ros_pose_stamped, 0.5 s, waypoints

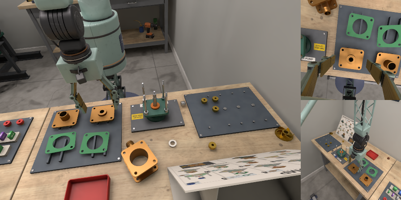R 47 -587 65, 1 1 -100, -100 1 -1, 120. Camera 234 -1087 563, 4 70 -71, 99 -12 -7
pose: {position: {x: 0.0471, y: -0.5874, z: 0.0650}, orientation: {x: -0.703, y: 0.712, z: -0.001, w: 0.006}}
gripper: {position: 0.1198}

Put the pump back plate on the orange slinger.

pose: {position: {x: 0.0468, y: -0.5881, z: 0.0327}, orientation: {x: -0.703, y: 0.712, z: 0.000, w: 0.001}}
